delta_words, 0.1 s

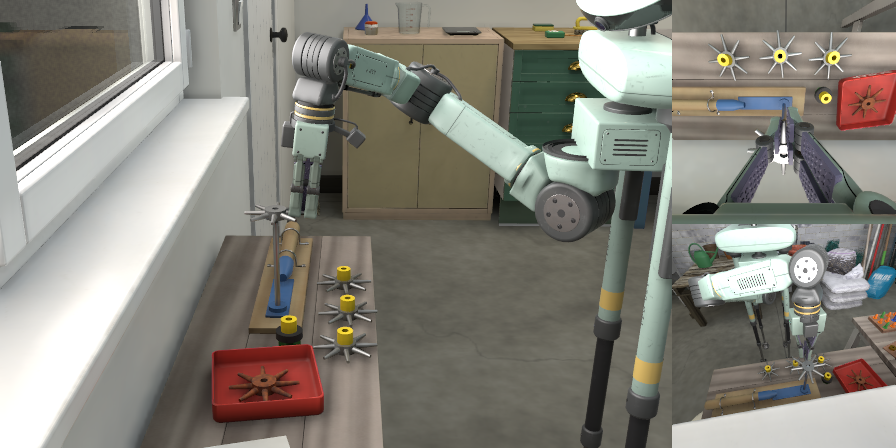R -54 438 1271, -12 99 0, -2 0 -100, 6. Base. Camera 644, 0 35 94, 100 0 0

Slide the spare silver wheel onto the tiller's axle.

R down 5 close 6
